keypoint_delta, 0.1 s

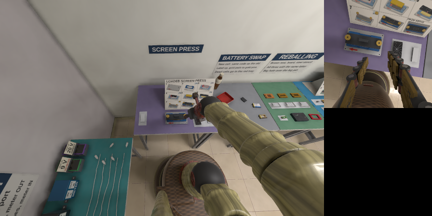R 177 616 333, -1 93 37, 97 -9 24, 49. Camera 1508, 0 85 53, 100 0 0

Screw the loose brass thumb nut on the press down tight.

done
